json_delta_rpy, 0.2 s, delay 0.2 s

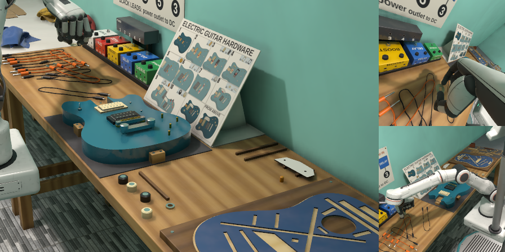R 456 511 926, 2 -3 -100, 57 -82 3, 12, tips 25 43 154, 25 89 157, 9 63 91, -14 60 82, -31 59 74. Base. Camera -60 -1490 1520, 40 82 -41, 90 -43 2

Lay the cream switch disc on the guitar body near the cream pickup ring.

{"arm": {"position": {"x": -0.3, "y": -0.3, "z": 0.3}, "grip": 0.00}, "base": {"forward": -13.2, "left": -52.1, "turn_left": 0.0}}
